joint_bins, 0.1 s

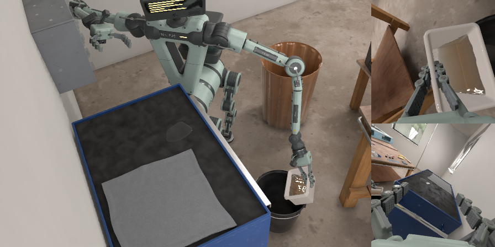R joints 62 98 -30 144 -52 19 -28, 408 -117 1124, 57 82 -7, 79 -52 33, 116. L joints -13 72 -47 69 -20 -20 -93, 319 713 394, 44 45 -78, 5 -88 -48, 8. Torso joints 251. Camera 1424 666 1947, -61 -32 -72, -36 93 -11

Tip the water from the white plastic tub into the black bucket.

128 128 128 128 128 128 128 255 129 127 126 131 129 117 124 0 128
